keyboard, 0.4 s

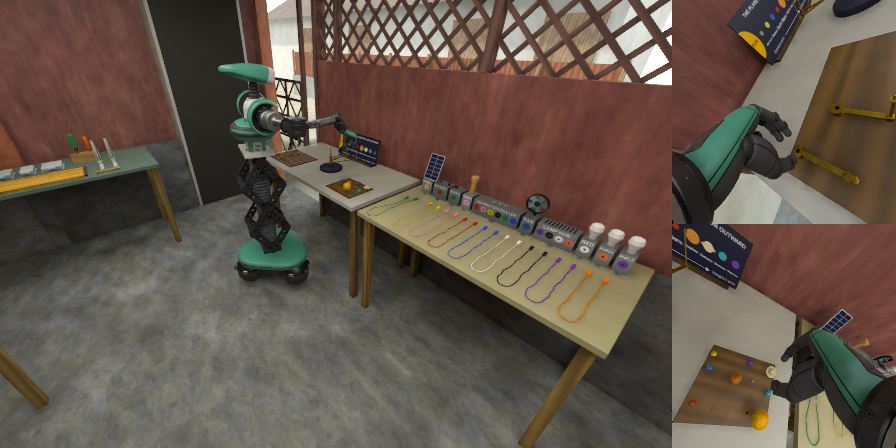R 81 587 1850, 0 100 0, 91 0 42, 20, tips 15 22 125, 15 72 125, 6 43 74, -10 40 66, -21 39 60. L -365 793 2632, 5 100 -3, -99 5 9, 29, tips 15 -25 124, 24 -69 126, 6 -69 125, -10 -41 66, -21 -39 60. Base. Camera 1659, -1 53 85, 100 1 0

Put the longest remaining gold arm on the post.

L> a2 f41 w1 e4
